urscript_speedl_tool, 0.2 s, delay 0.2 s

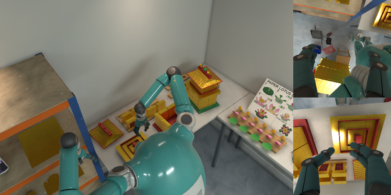R -103 1360 1026, -1 100 -1, -81 -1 -58, 38, tips 0 -28 145, 12 28 146, -12 28 147. L -366 1068 594, 0 100 0, 73 0 68, 126, tips 0 75 145, 12 -74 147, -12 -74 147. Base. Camera 2268, -4 71 71, 100 5 0

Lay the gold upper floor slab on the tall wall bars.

speedl(in_tool([-0.007, 0.092, 0.126, 0.00, 0.00, 0.00]), a=5) # right
rq_move(177) # right
set_thumb([0.000, 0.000, 0.000]) # right
set_index([0.000, 0.000, 0.000]) # right
set_middle([0.000, 0.000, 0.000]) # right
speedl(in_tool([0.000, 0.000, 0.000, 0.00, 0.00, 0.00]), a=5) # left
rq_move(0) # left
set_thumb([0.000, 0.000, 0.000]) # left
set_index([0.000, 0.000, 0.000]) # left
set_middle([0.000, 0.000, 0.000]) # left
set_base([0.000, 0.000, 0.00])
